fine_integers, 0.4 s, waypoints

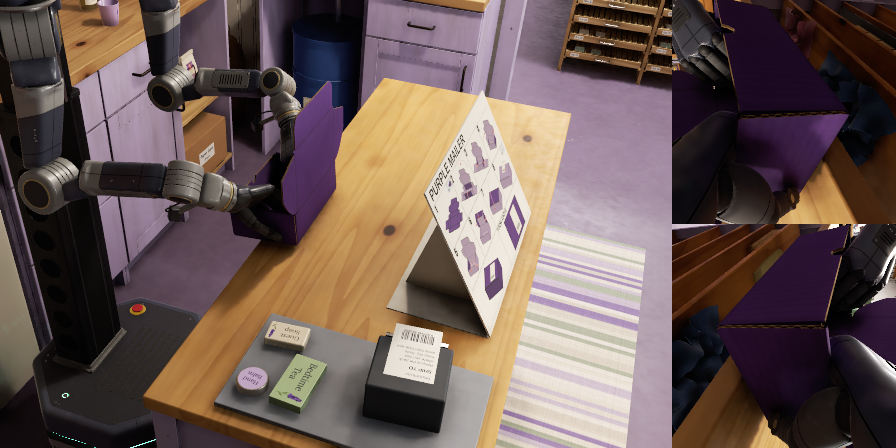R 524 -128 929, 72 0 -70, -1 100 0, 4, tips 14 36 123, 21 56 124, 3 55 126, -13 57 121, -28 56 109. L 524 92 927, 72 0 -69, 0 100 1, 5, tips 13 -38 124, 20 -58 123, 4 -57 126, -12 -57 122, -27 -57 109. Base. Camera 983 -1215 1810, -24 77 -59, 94 33 4
52426,-12800,92864,-128,23419,6,428,1366,3637,12330,2083,5604,12407,289,5528,12634,-1257,5666,12086,-2751,5592,10888,52372,9165,92697,27,23320,66,476,1325,-3761,12367,2045,-5754,12307,424,-5720,12560,-1235,-5728,12175,-2740,-5733,10944,0,0,0

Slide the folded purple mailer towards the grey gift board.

52186,-12672,92981,-41,23382,38,0,1731,5371,11700,2038,4997,12165,401,4574,12220,-1251,5682,12066,-2735,5499,10886,52084,9335,92836,8,23322,-1,0,1525,-5560,11667,2032,-5423,12190,438,-4939,12194,-1269,-5399,12064,-2640,-5635,10845,3260,-1182,-60
